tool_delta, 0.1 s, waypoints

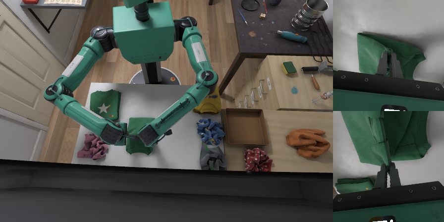R -231 871 212, 5 97 23, -3 24 -97, 7. L -92 872 208, -4 97 25, -4 25 -97, 7. Base. Camera 970, -1 93 37, 100 1 0

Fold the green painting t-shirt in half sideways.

R498537532505500500499 L502538531502500500499 B500500500
